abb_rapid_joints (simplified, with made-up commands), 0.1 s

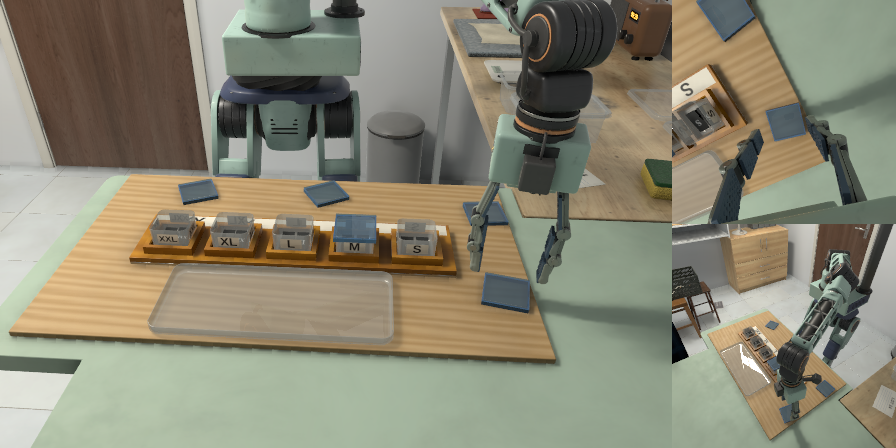R joints -43 75 -42 41 41 75 33, 625 342 66, -1 -1 -100, 28 96 -1, 70. Torso joints 394. Base. Camera 1174 122 492, -83 0 -56, 0 100 0
MoveAbsJ [-43.2,74.9,-41.7,40.6,41.3,74.9,32.7], v10, fine, tool0;
g_MoveTo 70.1;
Set_torso [393.8];
Set_base [0.0,0.0,0.0];

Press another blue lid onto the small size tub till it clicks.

MoveAbsJ [-42.9,76.0,-41.2,40.3,41.9,73.3,33.6], v150, fine, tool0;
Set_base [-0.2,-0.2,0.0];
